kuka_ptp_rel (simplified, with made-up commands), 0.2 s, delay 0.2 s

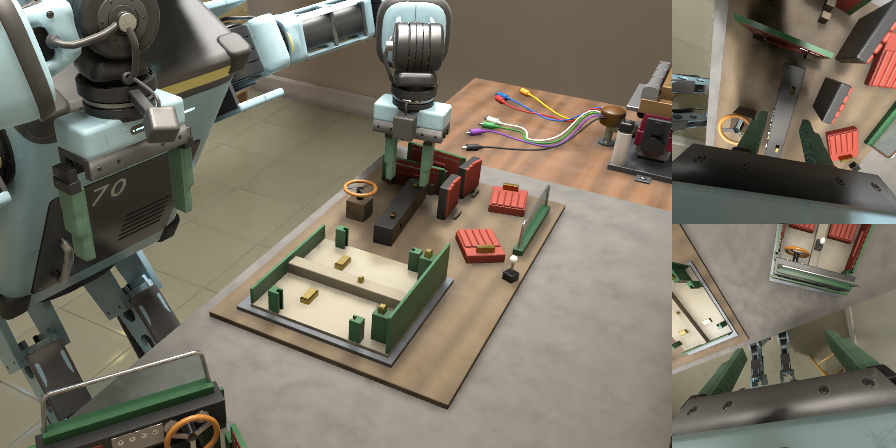R joints 153 45 -89 115 123 -101 74, 389 -188 237, 0 0 -100, 0 -100 0, 110. L joints 149 76 -110 130 -79 93 -22, 376 342 84, 0 0 -100, 97 26 0, 46. Torso joints 379. Base. Camera 925 -559 609, -52 68 -51, 78 62 2

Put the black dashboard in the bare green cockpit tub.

L: PTP_REL {A1 -2.32, A2 0.13, A3 -0.90, A4 0.33, A5 -2.49, A6 -2.02, A7 0.42}
